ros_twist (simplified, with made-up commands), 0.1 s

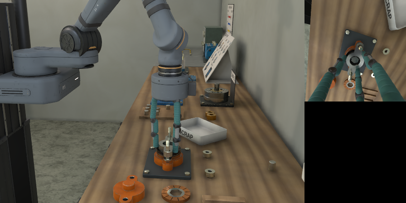R 510 -167 916, 0 0 -100, 50 87 0, 58. Base. Camera 549 -1053 1295, -9 96 -28, 100 10 0

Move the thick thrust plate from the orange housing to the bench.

twist: {linear: {x: 0.001, y: -0.001, z: 0.061}, angular: {x: 0.00, y: 0.00, z: 0.00}}
gripper: {position: 0.049}
cmd_vel: {linear: {x: 0.000, y: 0.000}, angular: {z: 0.00}}
